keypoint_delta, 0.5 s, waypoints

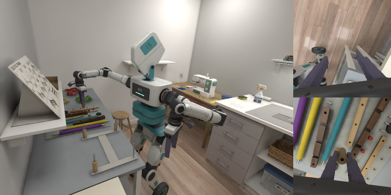R -536 552 1227, 5 100 4, -72 1 69, 25. L 166 535 644, 0 100 0, -54 0 -84, 80. Base. Camera 709, 2 35 94, 100 -7 0

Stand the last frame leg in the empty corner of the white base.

R576475357490501501511501495 L500500500500500500500500500
